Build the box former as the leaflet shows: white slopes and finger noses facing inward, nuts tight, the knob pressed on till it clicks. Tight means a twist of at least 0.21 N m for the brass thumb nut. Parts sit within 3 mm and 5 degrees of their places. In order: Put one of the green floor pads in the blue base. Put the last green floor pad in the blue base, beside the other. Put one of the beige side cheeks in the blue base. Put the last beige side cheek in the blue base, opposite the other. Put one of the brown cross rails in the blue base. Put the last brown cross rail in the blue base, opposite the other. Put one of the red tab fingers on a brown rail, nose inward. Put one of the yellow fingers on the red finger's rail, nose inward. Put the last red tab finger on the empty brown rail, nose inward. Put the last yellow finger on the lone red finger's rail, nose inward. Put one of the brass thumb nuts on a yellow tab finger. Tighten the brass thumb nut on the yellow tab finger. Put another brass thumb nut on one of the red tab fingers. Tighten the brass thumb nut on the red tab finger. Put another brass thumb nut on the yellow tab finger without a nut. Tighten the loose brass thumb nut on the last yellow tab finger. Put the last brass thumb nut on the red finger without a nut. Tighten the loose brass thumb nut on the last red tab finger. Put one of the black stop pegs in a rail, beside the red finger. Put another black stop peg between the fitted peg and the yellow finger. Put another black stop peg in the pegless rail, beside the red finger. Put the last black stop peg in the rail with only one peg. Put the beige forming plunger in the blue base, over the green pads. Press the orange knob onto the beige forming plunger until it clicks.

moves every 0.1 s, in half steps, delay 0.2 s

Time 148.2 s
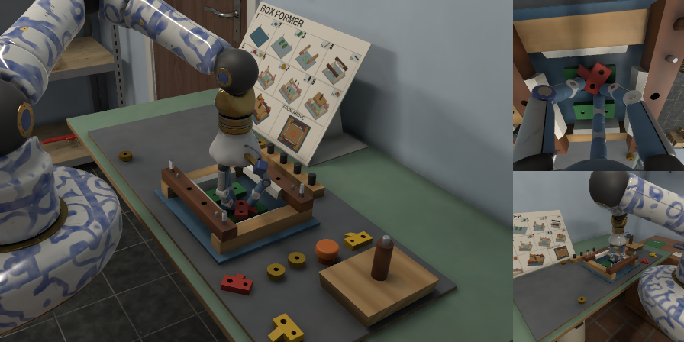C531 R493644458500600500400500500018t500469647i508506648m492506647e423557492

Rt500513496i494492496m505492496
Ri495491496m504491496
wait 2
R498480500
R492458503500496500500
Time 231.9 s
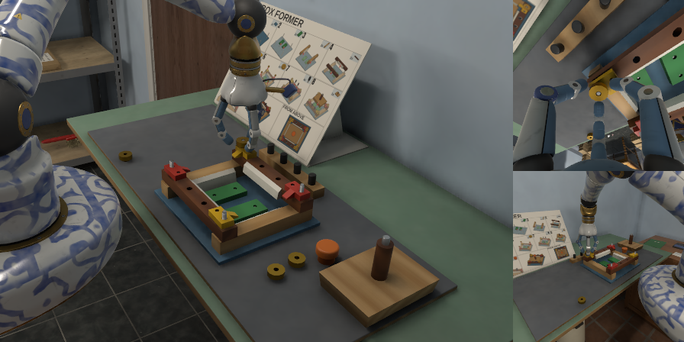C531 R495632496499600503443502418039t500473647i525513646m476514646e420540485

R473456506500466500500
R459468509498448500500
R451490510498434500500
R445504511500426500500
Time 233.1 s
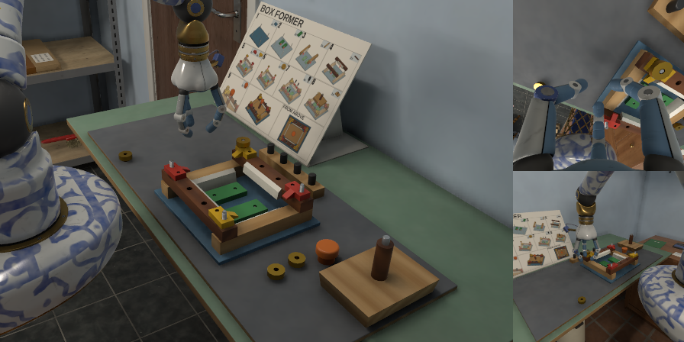C531 R467628502500600501564501423039t500473647i524514646m476514646e403523471

R445518511498426500500
R445516511500426500500
R447516511500426500500
R445516511500426500500
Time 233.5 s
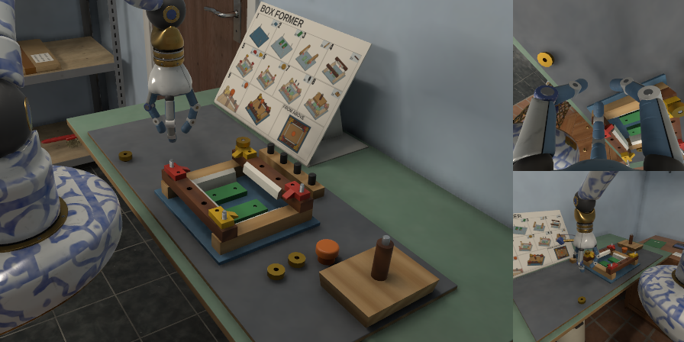C531 R456632504500600501593500463039t500473647i524514646m476514646e400521468

R445516511500426500500
R445516511500426500500e491496493
R445518511498426500500e490498495
R447520511498430500500e496498498
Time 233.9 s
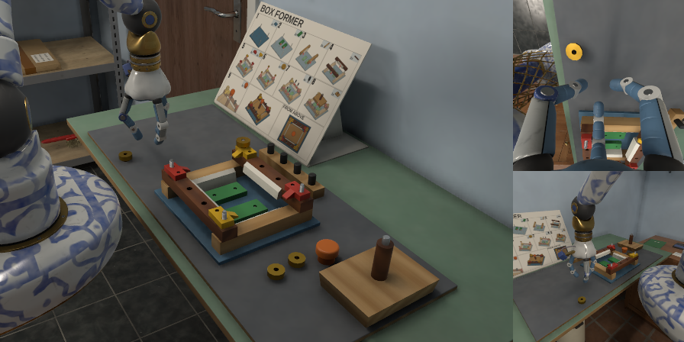C531 R443636507500600501597500526039t500473647i524514646m476514646e399518464

R451520512500434500500e498500500
R461522509500448500500e500504504
R476524504500466502500e501508510
R488520501500482502500e503508510
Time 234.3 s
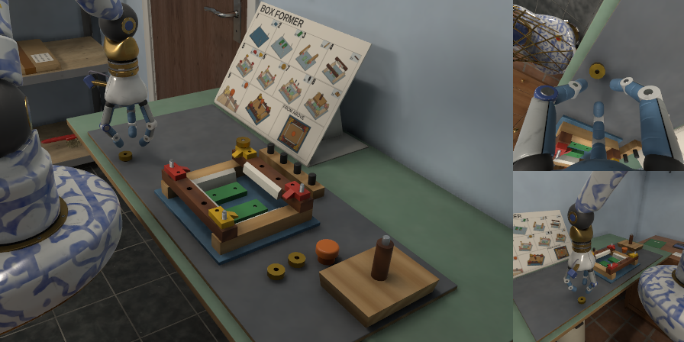C531 R432640509501600500575499566039t500473647i524514646m476514646e398518464

hold
R500502500
hold
hold
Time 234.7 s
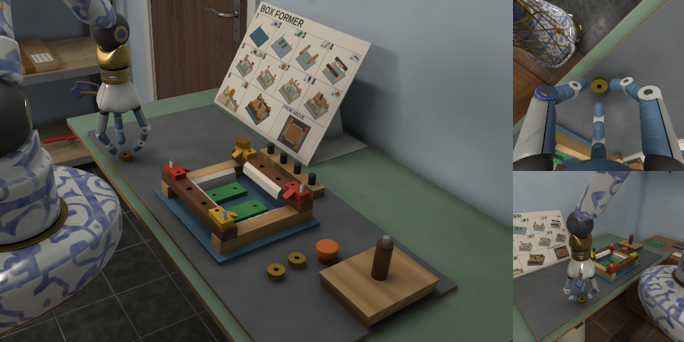C531 R429644509500600500563500578039t500473647i524514646m476514646e398519466

hold
hold
R500502502
hold
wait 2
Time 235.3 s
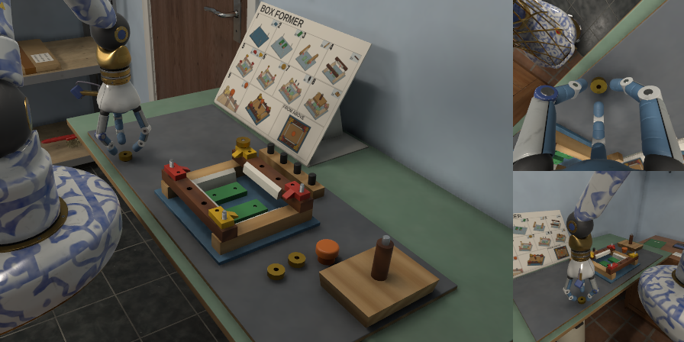C531 R429644510500600500563500578039t500473647i524514646m476514646e398519466

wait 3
R502510500
R502520500
R502524500
R500522498
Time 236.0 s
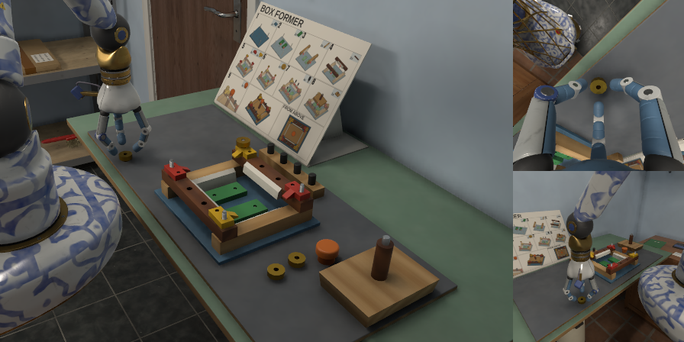C531 R429646510500600500563500578039t500473647i524514646m476514646e398520468

hold
R500504500
hold
hold
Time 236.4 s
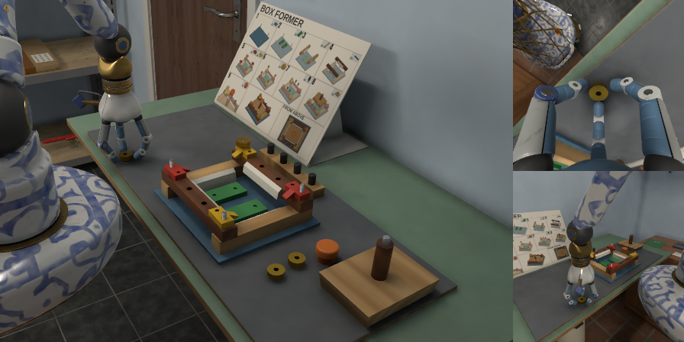C531 R429649510500600500563500578039t500473647i524514646m476514646e399522470

Rt500504500i498499500m502499500
Rt500506500i496497500m503497500
hold
Rt500506499i496497500m504498500
Rt500506499i496498500m504498500
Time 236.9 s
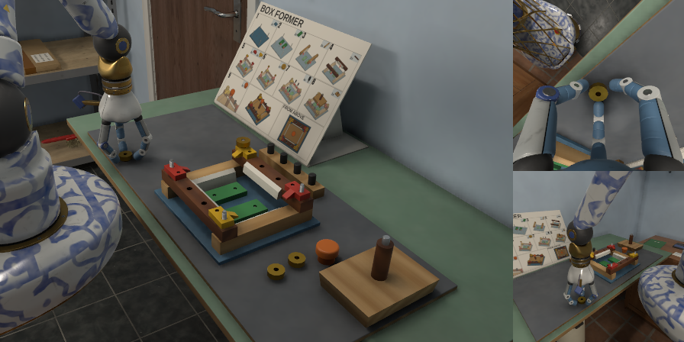C531 R429650510500600500563500578033t500477647i522513646m478513646e399522470

Rt500500499i496498500m504498500
Rt500498500i496498500m501499500
Rt500504499i495497498m504497498
Rt500511496i488493494m512493494
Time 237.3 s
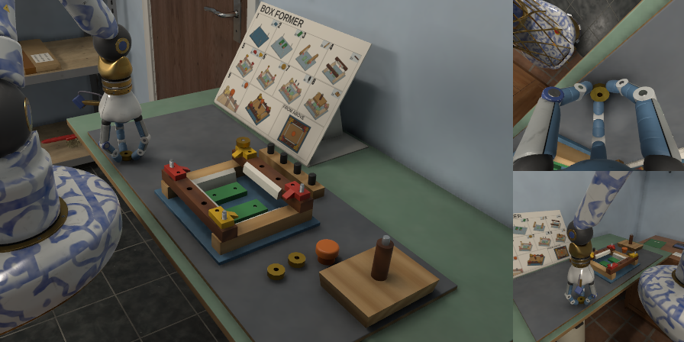C531 R429649510500600500563500578026t500480646i518511647m481511647e399522470

Rt500517493i481489489m519489490
R500496498t500516492i480489488m520489488
R502482496500494500500m520489489
R505466492500486500500i481490489
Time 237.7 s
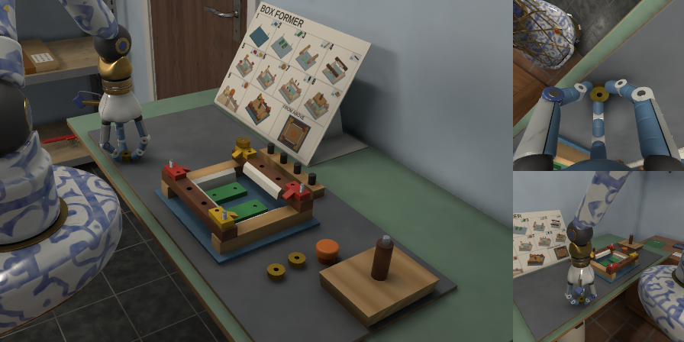C531 R429650510500600500563500578023t500482646i517509646m482510646e399522470

R514460483500464500500t500514493
R524462474500442500500
R531468467500428500500
R531472465498422500500
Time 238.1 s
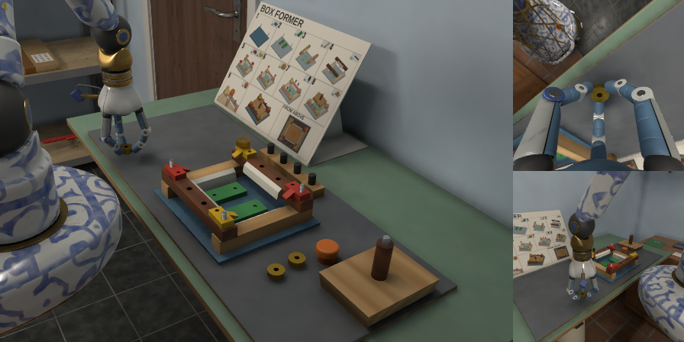C531 R430644508500600500552500586022t500483646i517509646m482511646e401518465

R531474465498420500500
R531476465498422500500i480492489m519488489e529480464
R531476463500422500500e525480464
R531476463500420500500
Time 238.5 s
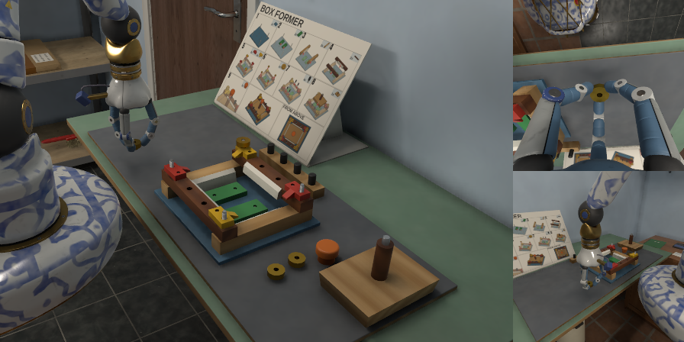C531 R438636499500600500490500599022t500483646i517509646m482511646e411510454

R531476465498420500500
R531476465498420500500
R531476465500422500500
R531476463500422500500
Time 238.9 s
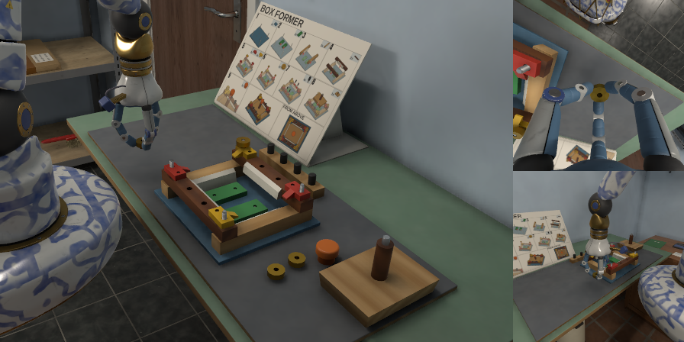C531 R444632492499600501441499581022t500483646i517510646m482510646e416507448

R531476463498420498500
R531478465498420498500
R531478463500420500500
R531480463500420500500
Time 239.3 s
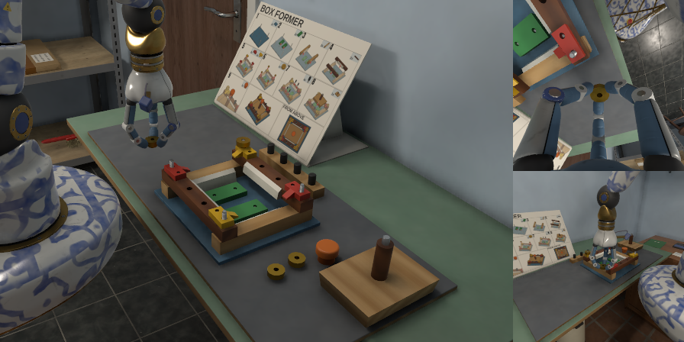C531 R451627484499600501406499534022t500483646i517510646m482510646e420504439

R531486465498424500500
R527496468498430500500
R520510480500450500500
R511520489500472500500
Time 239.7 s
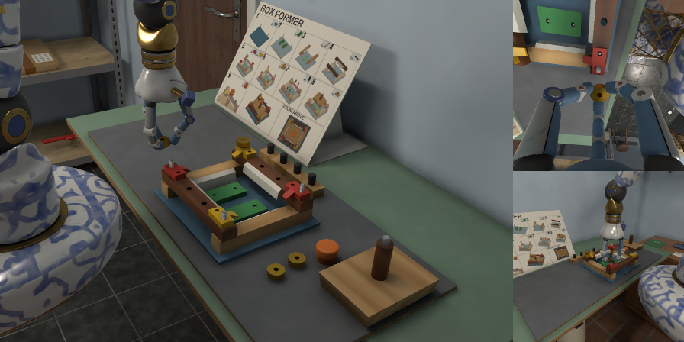C531 R458623476499600501403499475022t500483646i516510646m482510646e422502432

R505516494
R500506498500498498500
hold
Ri480492489m520489489
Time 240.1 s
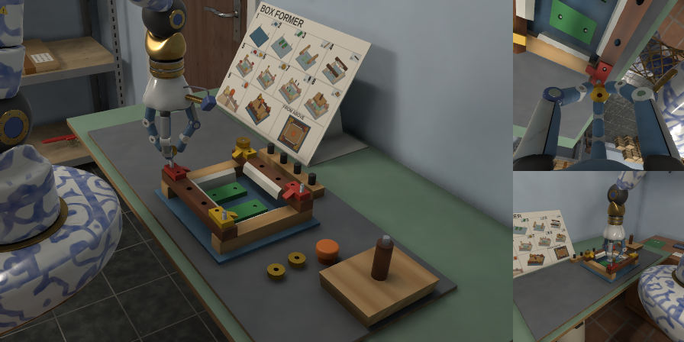C531 R461626473499600500412499452022t500483646i516510646m482510646e424503433

hold
hold
hold
hold
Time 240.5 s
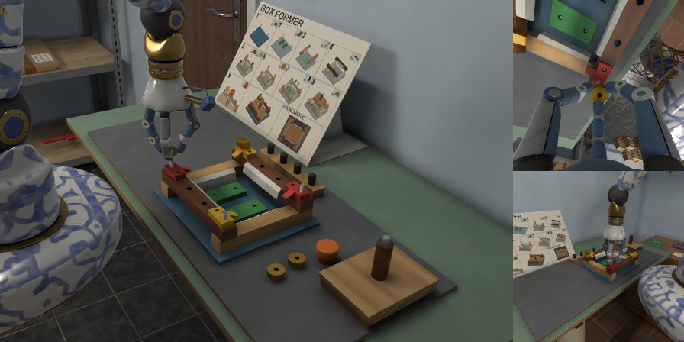C531 R461626473499600500412500452022t500483646i516510646m482510646e424502433

R504502500
R508506501500500502500
R506508501
R502508498
R500508498m520490489e497504510
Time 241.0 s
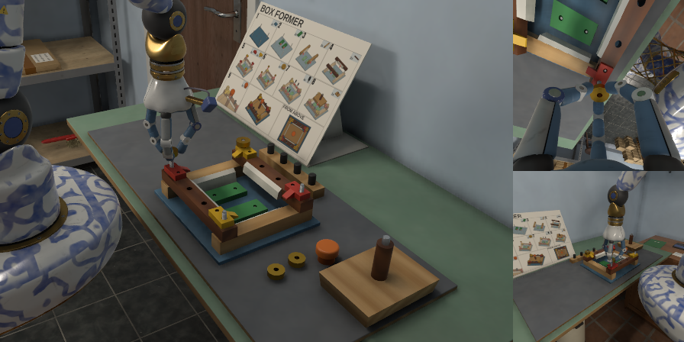C531 R462626473499600501412499452022t500483646i516510646m482510646e425503434

R500510500
R498512502
R500512500
hold
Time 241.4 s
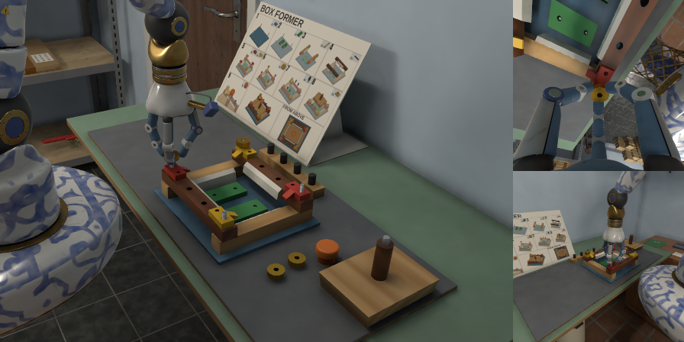C531 R462629473499600500412499452022t500483646i516510646m482511646e425504436

hold
hold
R500500498500534500500
R500500498500570500500
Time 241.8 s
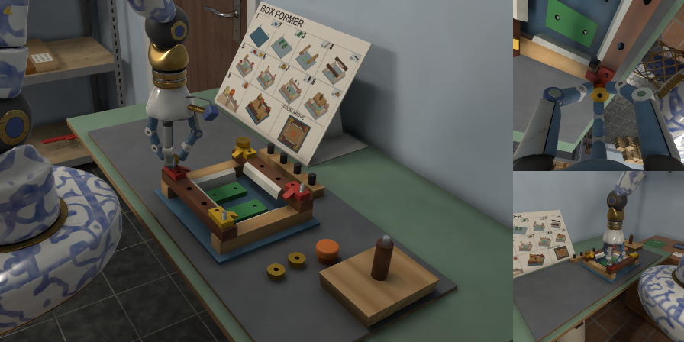C531 R462630473498600500412499452022t500483645i516510646m482511646e426504437

R500500498500594500500i480493489
R498500498500604500500
R498498498498608500500
R498498498498610502500
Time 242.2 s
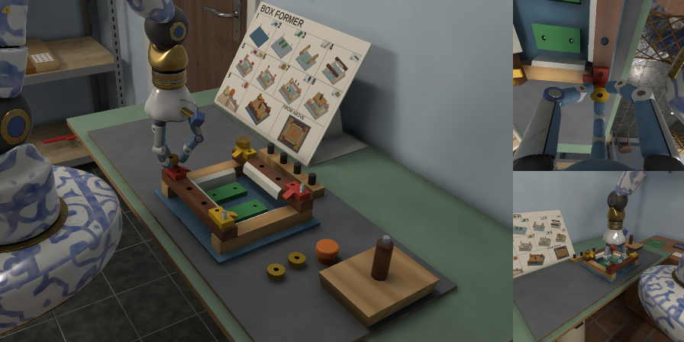C531 R462630473499600501400499504022t500483645i517510646m482512646e424504438

R498500500500610502500e485502515
R498500500500610500500
R498500500498608500500i479494489m520488488
R498500500498608502500
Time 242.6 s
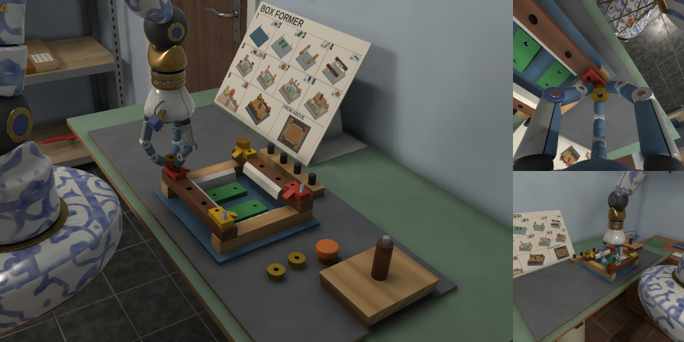C531 R462630472499600501435498576022t500483645i517510646m482512646e421504440

R498500500500610502500
R498500502500610500500i479495489m519488489e480504518
R498500502498610500500
R500500502498610502500
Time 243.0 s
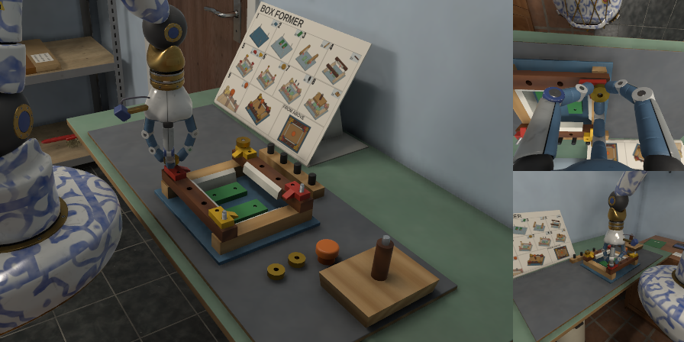C531 R461630472499600501511499599022t500483645i517510646m482512646e418505443

R500500502500610502500
R502500502498610500500
R502500502498610500500e474512528
R502500500498608500500
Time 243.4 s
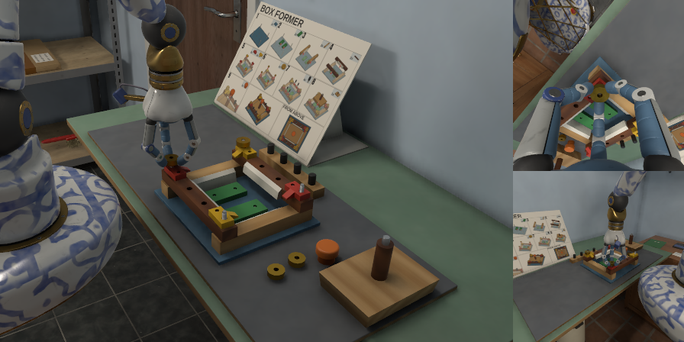C531 R460630473499600501581501559022t500483645i517510646m482511646e414506447

R502500500500608500500
R504500500500610500500e469520533
R504500498498610500500
R504500498498610500500
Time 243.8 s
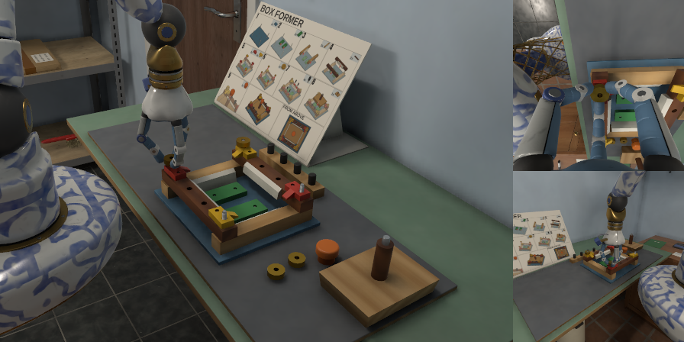C531 R461630474499600501600501492022t500483645i516510646m482511646e409509452

R504500496498608500500
R504500496498608500500
R502500496498610500500i479496490m521489488e466536543
R503498494498610500500t500514493m520490489
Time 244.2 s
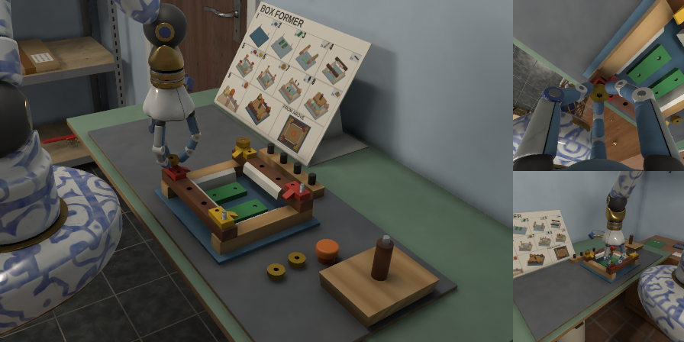C531 R461630474499600501561501421022t500483646i516510646m482511646e402514460

R503498494498610500500
R503500492498610500500
R503498492498608500500
R501498494498610500500e477546536
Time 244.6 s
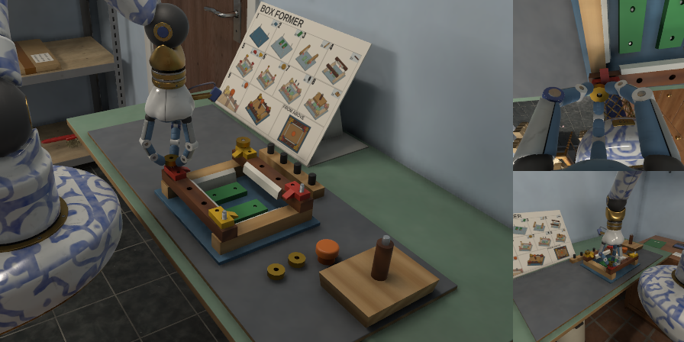C531 R462630474499600501484501401022t500483646i516510646m481511646e395522468

R501498494498610500500
R501498494498608502500
R499498494500598502500
R499498494498582500500
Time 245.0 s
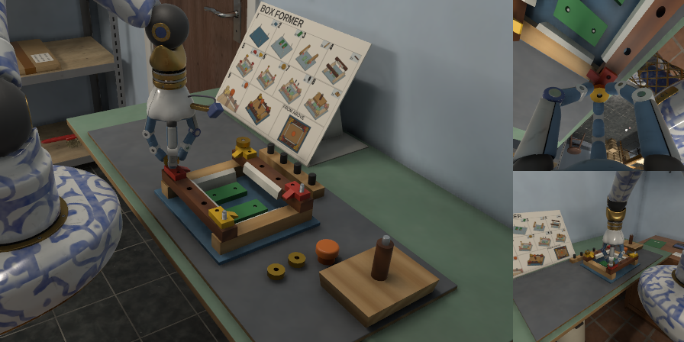C531 R462630474499600501417500445022t500483645i515511646m481511646e390531476

R498498496498548500500i481494490m522490488
Re497512506
hold
hold
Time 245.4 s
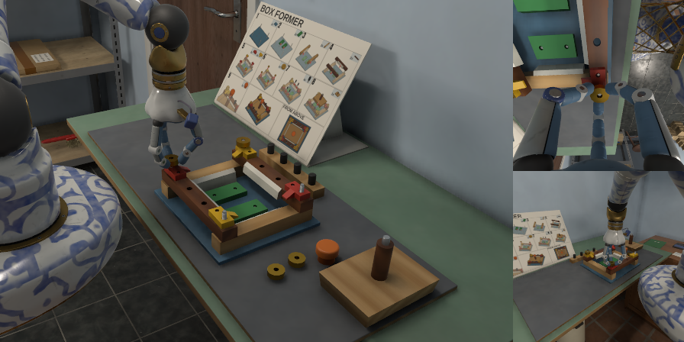C531 R462631473499600501400499501022t500484645i515511646m481511646e388538480

Rt500510495i486495493m517492492
R498498498500492500500t500503499i495498498m506497498
R498498498500464500500t500499500i501500500m499500500
R498498500500432500500t500499500i501501500m499501500
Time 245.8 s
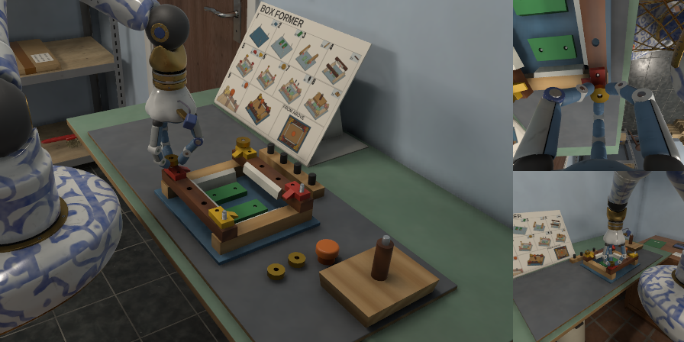C531 R462631473499600501400499500023t500484645i515512646m480512646e388538480

R500500500500408500500t500499500i502501500m499502500
R498500500502394500500t500499500i502501500m500502500e518462475
R498500500502390500500t500498499i503501500m499502499
R498500502500390500500t500498499i502501500
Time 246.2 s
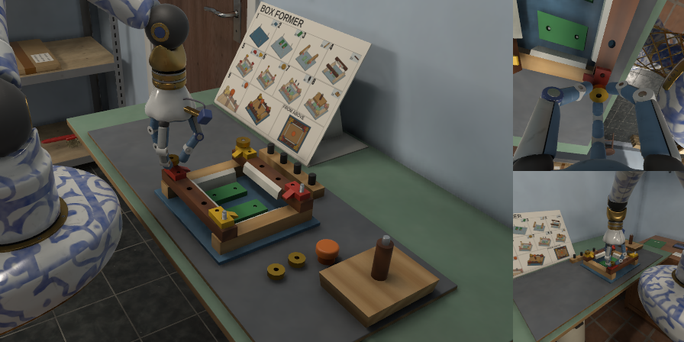C531 R462630473499600501409499458027t500481646i516513646m477512647e390532477

R498498500500390500500m501500500
R498498500502390500500m502499500
R498500500502392500500t500501499e527462462
R500500500502390500500
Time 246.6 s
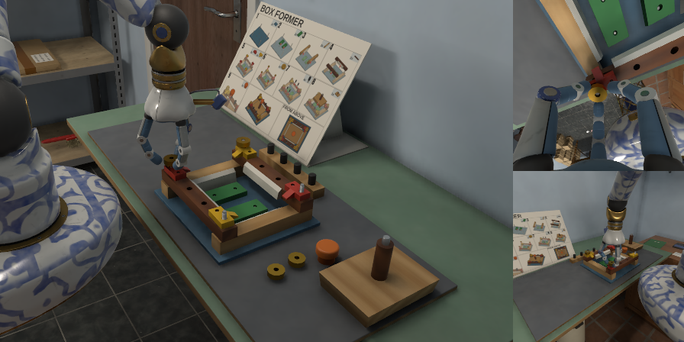C531 R462630473499600500480500402032t500478645i519514646m477514646e396521468

R500498498502390500500t500502499
R500498498502392500500e529470462
R500500500502392500500t500502500
R500500500500390498500
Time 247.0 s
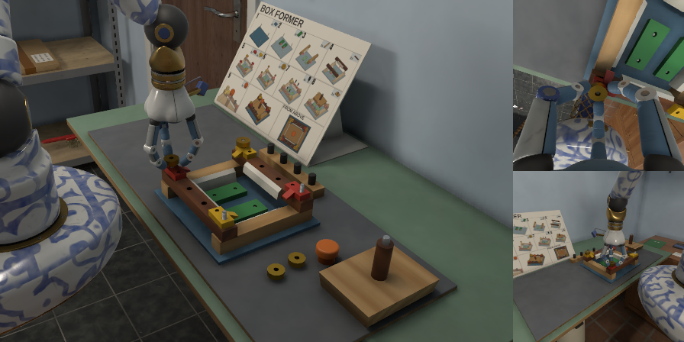C531 R461630473498600501550501413031t500478645i519514646m479513646e401515461

R500498498502390498500t500503499
R500498500502392500500t500503499e529482470
R500498500500392500500
R502500500500392500500
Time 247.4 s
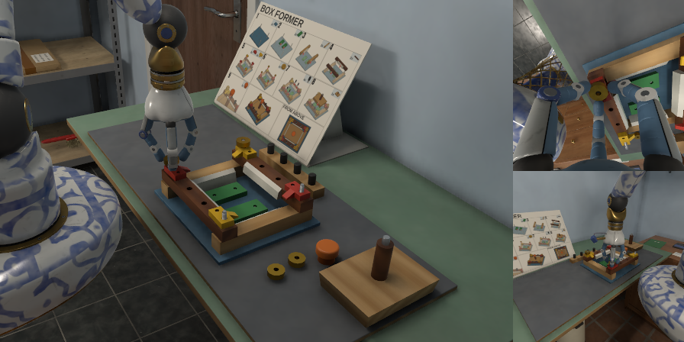C531 R461630473499600501597501478030t500478645i519514646m479513646e408509453

R502500500502392500500
R502498500502392500500
R500498500500392500500
R502500500500392500500e515496487
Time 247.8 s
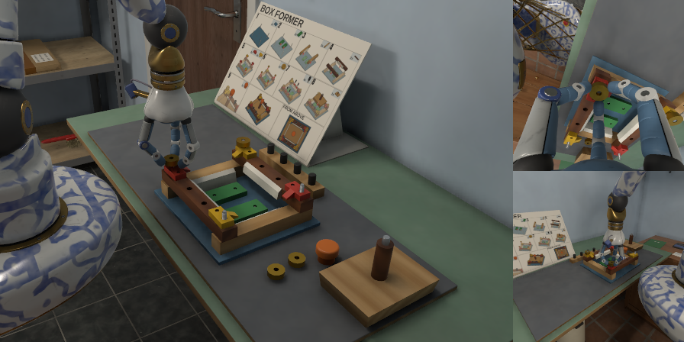C531 R461630473499600501577500564030t500479645i519514646m479513646e416506446

R502500502502390500500
R500500502502390500500t500501500
R500498500500392500500
R500498500500392498500
